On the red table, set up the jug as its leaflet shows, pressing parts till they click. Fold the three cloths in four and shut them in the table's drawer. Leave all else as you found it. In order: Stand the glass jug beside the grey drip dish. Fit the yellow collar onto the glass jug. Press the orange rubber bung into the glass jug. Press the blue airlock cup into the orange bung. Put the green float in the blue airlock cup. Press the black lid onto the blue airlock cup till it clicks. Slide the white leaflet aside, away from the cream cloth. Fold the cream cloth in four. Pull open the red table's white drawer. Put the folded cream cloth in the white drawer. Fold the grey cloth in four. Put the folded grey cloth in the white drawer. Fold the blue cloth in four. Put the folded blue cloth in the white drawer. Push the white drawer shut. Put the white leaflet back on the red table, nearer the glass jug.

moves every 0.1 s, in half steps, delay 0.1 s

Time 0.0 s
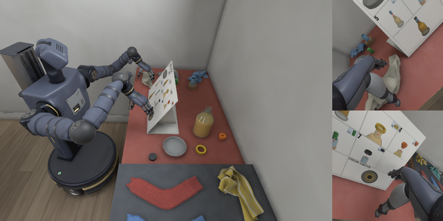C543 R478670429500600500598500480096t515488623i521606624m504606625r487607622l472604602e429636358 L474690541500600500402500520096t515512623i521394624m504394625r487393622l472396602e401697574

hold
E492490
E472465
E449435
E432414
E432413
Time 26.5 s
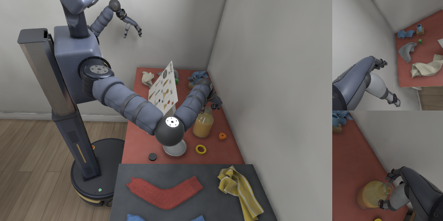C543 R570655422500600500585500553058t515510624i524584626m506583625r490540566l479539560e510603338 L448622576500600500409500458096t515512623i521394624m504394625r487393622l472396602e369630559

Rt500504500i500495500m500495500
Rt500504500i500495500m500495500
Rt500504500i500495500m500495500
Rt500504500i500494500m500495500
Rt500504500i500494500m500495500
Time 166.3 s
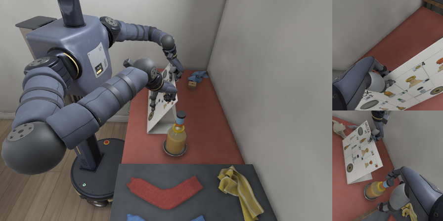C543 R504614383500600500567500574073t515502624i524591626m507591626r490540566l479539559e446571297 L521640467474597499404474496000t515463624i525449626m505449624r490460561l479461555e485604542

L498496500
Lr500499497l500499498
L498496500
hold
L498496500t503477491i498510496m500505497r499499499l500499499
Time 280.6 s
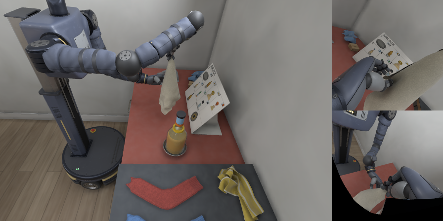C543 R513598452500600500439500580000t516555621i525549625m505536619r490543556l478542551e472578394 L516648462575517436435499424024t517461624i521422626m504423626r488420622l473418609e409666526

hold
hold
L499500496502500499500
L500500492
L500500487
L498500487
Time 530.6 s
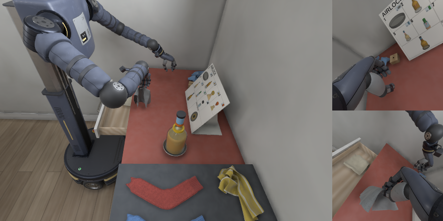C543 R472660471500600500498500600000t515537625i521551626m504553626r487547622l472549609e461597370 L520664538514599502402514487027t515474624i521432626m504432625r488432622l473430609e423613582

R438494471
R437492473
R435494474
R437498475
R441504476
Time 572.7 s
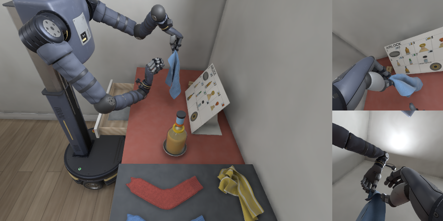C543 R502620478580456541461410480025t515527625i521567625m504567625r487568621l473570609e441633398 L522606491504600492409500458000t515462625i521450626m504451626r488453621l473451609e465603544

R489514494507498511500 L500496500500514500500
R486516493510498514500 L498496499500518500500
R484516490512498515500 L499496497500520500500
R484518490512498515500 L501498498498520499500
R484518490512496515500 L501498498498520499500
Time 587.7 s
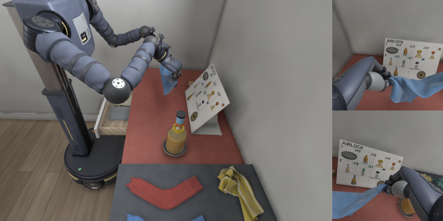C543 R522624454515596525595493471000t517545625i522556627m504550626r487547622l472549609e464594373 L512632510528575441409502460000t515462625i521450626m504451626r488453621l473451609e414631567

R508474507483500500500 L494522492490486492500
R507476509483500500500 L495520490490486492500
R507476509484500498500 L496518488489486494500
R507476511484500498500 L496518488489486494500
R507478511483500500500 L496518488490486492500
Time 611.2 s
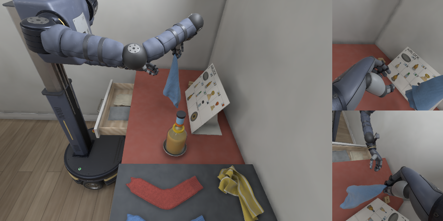C543 R522603470513599510440500580000t513545625i522553626m504552627r487547622l472549609e476574399 L493651502580531449446500416030t515475625i521431625m504431626r487430621l472429609e363642523

R494498498500486500500 L501498496500514500500t501495499i500501500m500501499e514500562
R494500500500482500500 L501498498500518500500t501490498i500503499m500503499r500503500
R492502499500480500500 L501498498500522500500t500498500i499500500m500501500
R492500497500478500500 L500496494500524500500t500495499i500503500m500502500
R491498495500478500500 L500496494498524499500t500492498i500505499m500503499
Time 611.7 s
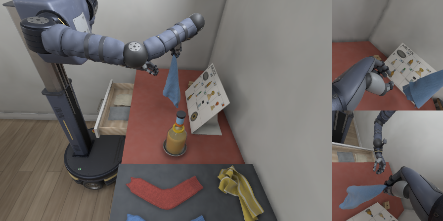C543 R521603470512599512429500570000t513545625i522553626m504552627r487547622l472549609e477573401 L493651501572531437434500425020t515469624i521433625m504434625r487434621l472431609e367641537

R491500495500476500500 L503496492498524499500t500503500i500501500m500500501
R491500495500474500500 L503496492500524500500m500499501
R491500497500474500500 L502496494500524500500t500508502
R488500498500476500500e502486511 L499496496500524500500
R489500496500474500500e500482511 L501496496501520498500
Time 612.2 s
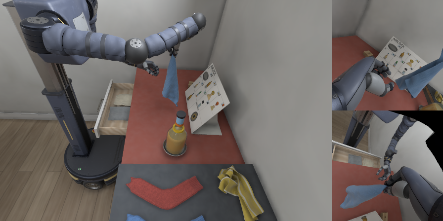C543 R518603469509598515414500552000t513545625i522553626m504552627r487547622l472549609e477572406 L493650498556530423419500441022t515472624i521435625m504434626r487434621l472431609e375636557

R489500494500474500500e502480513 L501498496500516500500
R489500496500476500500e502476511 L501498496500510500500
R491500497498478499500e500478511
R491500495498478499500e502484513 L498500499
R492498497500480500500e500490513
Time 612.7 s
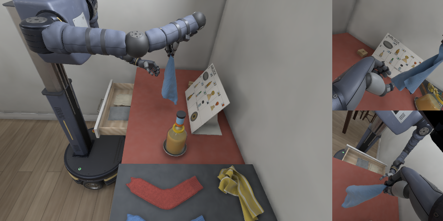C543 R515603468506599516405500531000t513545625i522553626m504552627r487547622l472549609e477567408 L493649497548530418414500450023t515472624i521435625m504434626r487434621l472431609e381632566

R492500497499482502500e500490513
R494500498499484502500e500488511 Le501500503
R496500499500490500500
hold
hold
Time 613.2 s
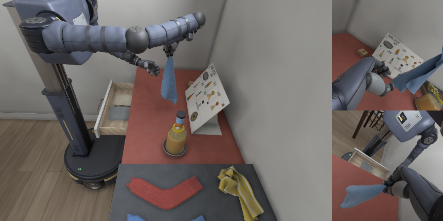C543 R514603468503599517402500518000t513545625i522553626m504552627r487547622l472549609e477564411 L493649497548530418414500450023t515472624i521435625m504434626r487434621l472431609e381632567

hold
hold
hold
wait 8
L505500493497502503500t500498500i500499501m500501500r500503500l500503500
L507502486496502505500t500493499i500501500m500502499
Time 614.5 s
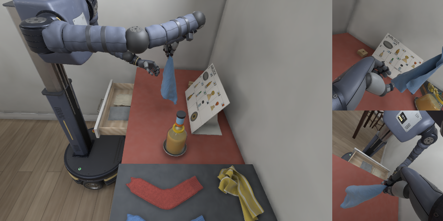C543 R514603467503599517402500518000t513545625i522553626m504552627r487547622l472549609e477564411 L493649497548530418414500450023t515472624i521435625m504434626r487434621l472431609e381632567

L511502481495504507500t500497500i500502500m500503500
L514500479495504509500t500496499m500502499
L514500479495504509500t500493498i500505499m500503499
L513502477495506509500t500499500i500501500m500501500
L515502476494506511500t500496499i500502499m500501500
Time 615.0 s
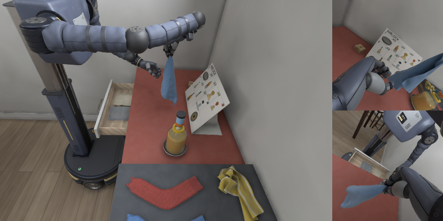C543 R514603467503599517402500518000t513545625i522553626m504552627r487547622l472549609e477564411 L496649492544528415412492453014t515466623i521437625m504437625r487437621l472434609e389632568

L516502474494506511500t500505502i500499501m500499501
L516502474494506511500t500504501
L516502474494506511500
L516502474494506511500
L515502476497504509500e541492504
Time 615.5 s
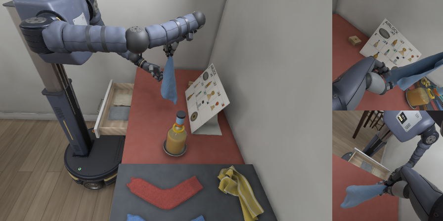C543 R514603467503599517402500518000t513545625i522553626m504552627r487547622l472549609e477564411 L500650485536527411411481458016t515468624i521437626m504437625r487437621l472434609e400632569

L514500479497504509500e539492503
L514500479495504509500e533494501
L511502481495504507500e529496497
L508500484496504505500e524496498
L505500491499502504500e515498499
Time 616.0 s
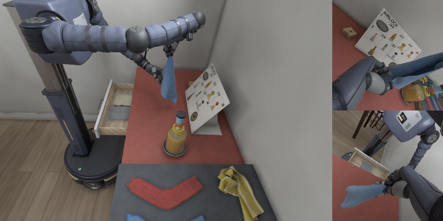C543 R514603467503599517402500518000t513545625i522553626m504552627r487547622l472549609e477564411 L503651479530526408412472463016t515469624i521437626m504437625r487437621l472434609e410630569

Le506498500
R500498500
hold
hold
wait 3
L501500492
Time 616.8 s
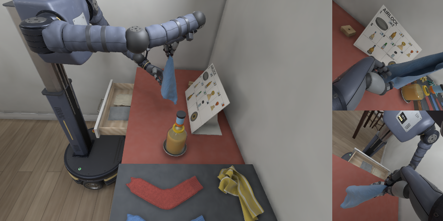C543 R514603467503599517402500518000t513545625i522553626m504552627r487547622l472549609e477564411 L504651478529526408412470464016t515469624i521437626m504437625r487437621l472434609e411630569

L505502487
L505504485
L505504485
L505504485
L503502486
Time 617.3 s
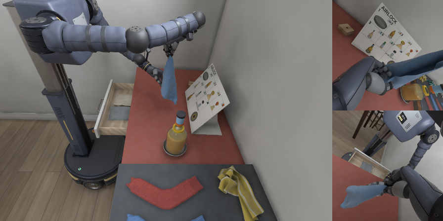C543 R514603467503599517402500518000t513545625i522553626m504552627r487547622l472549609e477564411 L505651474529526408412470464016t515469624i521437626m504437625r487437621l472434609e413632567

L503502486
L503502486
L503502484
L503502484
L503502484
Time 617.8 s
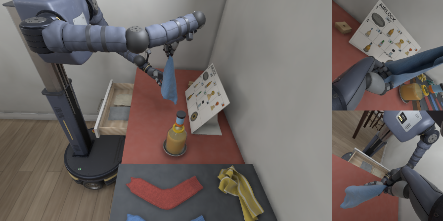C543 R514603467503599517402500518000t513545625i522553626m504552627r487547622l472549609e477564411 L506652470529526408412470464016t515469624i521437626m504437625r487437621l472434609e414634563

L503500486
L503500492
L501500498
hold
hold
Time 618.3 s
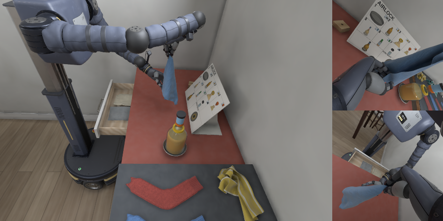C543 R514603467503599517402500518000t513545625i522553626m504552627r487547622l472549609e477564411 L507652468529526408412470464016t515469624i521437626m504437625r487437621l472434609e415635560

hold
hold
hold
hold
hold
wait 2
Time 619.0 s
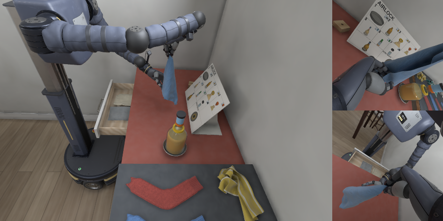C543 R514603467503599517402500518000t513545625i522553626m504552627r487547622l472549609e477564411 L507652468529526408412470464016t515469624i521437626m504437625r487437621l472434609e415635560

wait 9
Lt500498500i500503500m500502500r500501500l500502500
Lt500495500i500506500m500505500r500504500l500505500
Li500506500m500505500r500504500l500506500
Lt500495500i500507500m500506500r500504500l500506500
Lt500496500i500507500m500506500r500505500l500506500
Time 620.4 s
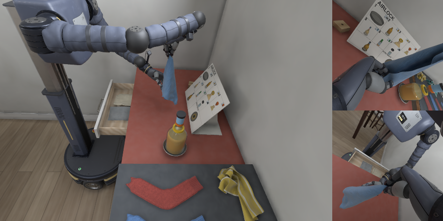C543 R514603467503599517402500518000t513545625i522553626m504552627r487547622l472549609e477564411 L507652468529526408412470464007t515464624i521443626m504442626r487440621l472440609e415635560

Lt500496500i500507499m500506500l500506500
Lt500496500i500508498m500506500r500505500l501506500
Lt500495500m500506500r500505500l501506500
Lt500493499m500505499r500505500l500505500
Lt500493499i500503499m500501499r500506500
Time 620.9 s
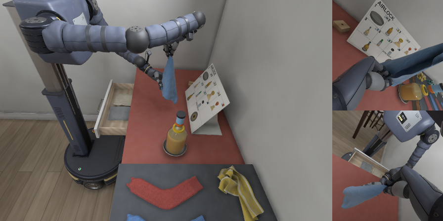C543 R514603467503599517402500518000t513545625i522553626m504552627r487547622l472549609e477564411 L507652468529526408412470464000t515462626i521449626m504451626r487448622l472449610e415635560

Lt501490497i499507498m500502499
Lt501485494i499510496m501504498
Lt501482493i498512496m501505498
hold
hold
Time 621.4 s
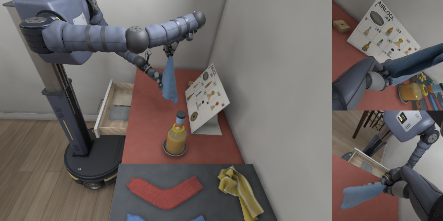C543 R514603467503599517402500518000t513545625i522553626m504553627r487547622l472549609e477564411 L507652468529526408412470464000t515460625i521448626m504452625r487453622l472451610e415635560

hold
hold
hold
hold
hold
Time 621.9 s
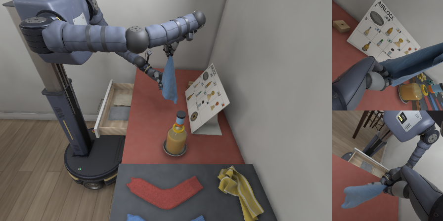C543 R514603467503599517402500518000t513545625i522553626m504553627r487547622l472549609e477564411 L507652468529526408412470464000t514460625i521449626m504452625r487453622l472451610e415635560

hold
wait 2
R499502497500508500500 L499500502502502501500
R496502494500514500500 L498498506504502499500
R497502490500518500500 L497498508504502499500
R496502492500520500500 L495498507504502499500
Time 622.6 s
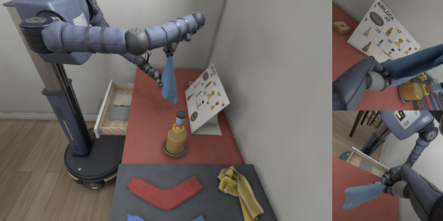C543 R513604467504599516403500525000t513545625i522553626m504552627r487547622l472549609e477564408 L507652469528527408411471464000t514460625i521449626m504452625r487453622l472451610e415634561

R494504492500520500500 L497498509506502500500
R494504492500520500500 L497498509506502502500
R496504492500522500500 L497498509506502502500
R496504492500522500500 L497496509506502500500
R494504492500524500500 L496496511508502501500
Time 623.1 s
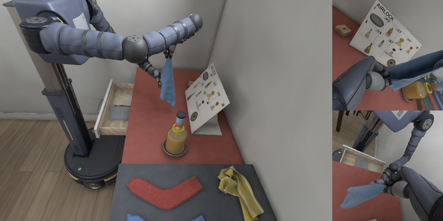C543 R513605464507599515410500544000t513545625i522553626m504552627r487547622l472549609e477567399 L506652472526532409411472464000t514460625i521449626m504452625r487453622l472451610e416632565

R494504492501524498500 L497496509508502501500
R495506490501524498500e490504456 L497496509506502500500
R495506490500526500500e490502458 L496496511506502502500
R494506492500528500500e492504463 L496496511508502503500
R493508491500528500500e489506460 L497496509508502501500
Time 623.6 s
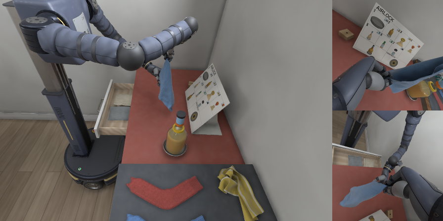C543 R511606462512599512423501564000t513545625i522553626m504552627r487547622l472549609e475569388 L505651475524539411411473464000t514460625i521449626m504452625r487453622l472451610e418628569

R493508491500528500500 L496496511508502501500
R494506492500528500500 L497494509508502501500
R494506492500528500500 L497494509508502501500
R494508492500528500500 L494494511508502503500
R493508491500530500500 L494494511508504503500
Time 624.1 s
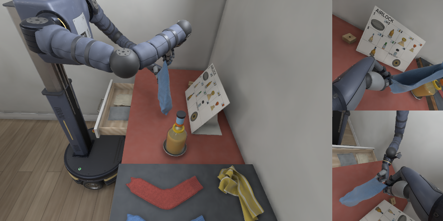C543 R510608460515599508442502582000t514545625i522554626m504552627r487547622l472549609e472570378 L504650478523546414410475463000t514460625i521449626m504452625r487453622l472451610e420625572

R493508491500530500500 L496494511508504501500
R494508492501530498500 L496494511511502500500
R494510492501530498500e485492469 L497494509511502500500
R493510491500530500500 L497492509509502499500
R494508492502530501500 L497492509509504499500
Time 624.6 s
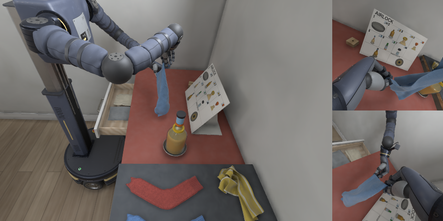C543 R509611457517598504468502595000t514545625i522554626m504552627r487547622l472549609e468570370 L503649481520553418409478464000t514460625i521449626m504452625r487453622l472451610e421622575

R494510494502532501500 L494494511509504499500
R492510493500532500500 L495494509509502499500e509482512
R493510491501530498500 L497492509511502500500e509484510
R494510492503530499500 L497490509511504498500e506488508
R494512494504530501500 L495492509510504495500e504490508
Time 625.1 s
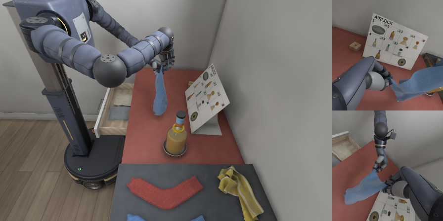C543 R507614455518598500497501600000t515545625i522554626m504552627r487547622l472549609e464569363 L501647484519560422408482464000t514460625i521449626m504452625r487453622l472451610e423618578

R494510494502532501500 L495492509510504495500
R494510494503532499500 L495492509510504495500
R494510494504530499500 L495492509511504493500
R492512493504530499500 L495490507511504493500
R492512493504530499500 L495490507511504493500
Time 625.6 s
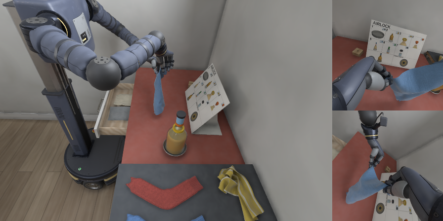C543 R505617453517599498526498597000t515545625i522555627m504551627r487547622l472549609e461568358 L500645486519567428406491466000t514460625i521449626m504452625r487453622l472451610e423615580

R494512494504530499500 L497492508513504492500
R496512494504528501500e494500492 L497492508513504492500
R494512494504528501500 L495492507512504491500
R494510494504528499500 L494492506512504490500
R493510495505528498500 L494490506512504490500
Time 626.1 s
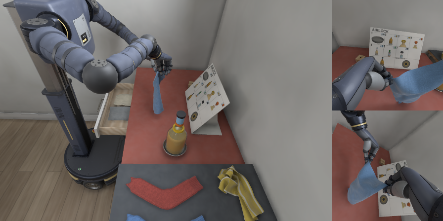C543 R504620451516599497551494586000t515545625i522555627m504551627r487547622l472549609e459569356 L499643488522573435405502469000t514460625i521449626m504452625r487453622l472451610e424614581

R493512495504528499500 L494492506512504490500
R493512495506528500500 L495492507510504489500
R493512495506528500500 L496492505510506489500
R493514495504526499500 L496490505512506490500
R493514495504526499500 L496490505512504490500
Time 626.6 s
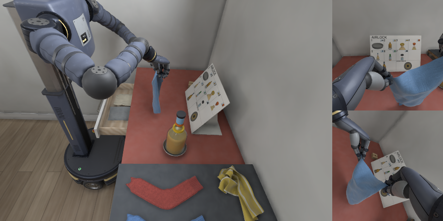C543 R502623450516599498571490569000t516545625i522555627m504551627r487547622l472549609e458574355 L498641490527577443404515475000t514460625i521449626m504452625r487453622l472451610e423613583

R495512496504526499500 L494492504512504490500e499488504
R495512496504524499500 L494492504510504491500e496488505
R493512495504524499500 L496492505510504491500
R492512497504524499500 L497492503510506489500
R494510498505524498500 L495490502512506490500
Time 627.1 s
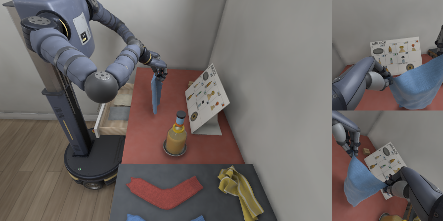C543 R500627449516599499585487550000t516545625i522555627m504550626r487547622l472549609e458579356 L497639492533580450405526481000t514460625i521449626m504452625r487453622l472451610e422611584

R494512498505524498500 L495492502510504491500
R494512498504522499500 L497492503510504491500
R494510498504520499500 L495494502510504491500
R494510498504520499500 L495492502510504491500
R494510498504520499500 L497492503510504491500
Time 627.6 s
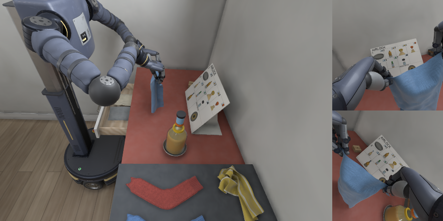C543 R499630448517598500594483531000t516545625i522555627m504550626r487547622l472549609e459585359 L496637493538581456408536488000t514460625i521449626m504452625r487453622l472451610e421610585

R494510498504520501500 L497492501509502493500
R494510498504520501500 L497492501509502493500
R496510499503518499500 L497494501507504492500
R496510501503518499500e508508513 L497494501507504492500
R496508501503516499500 L496494501506502494500
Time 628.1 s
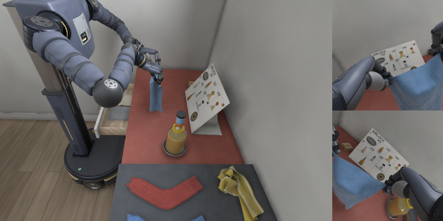C543 R497633448517598501598483513000t516545625i522555627m504550626r487547622l472549609e459589363 L496635494543582461410544494000t514460625i521449626m504452625r487453622l472451610e421609585

R496506501502514501500 L497494501506502496500
R498504499502510501500 L498496499503502497500
L500498500
hold
hold
hold
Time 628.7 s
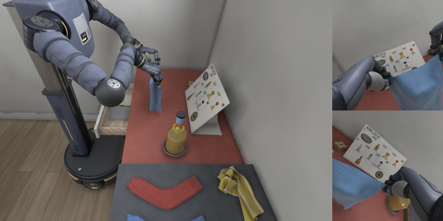C543 R497634448518598501598482503000t516545625i522555627m504550626r487547622l472549609e461591365 L495634494545582464412547496000t514460625i521449626m504452625r487453622l472451610e421609586

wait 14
R499498496 L499498502
R499496491 L499496504
R500494489 L499494504
R500492487501500498500 L498492506501500498500
R501492485 L500490506
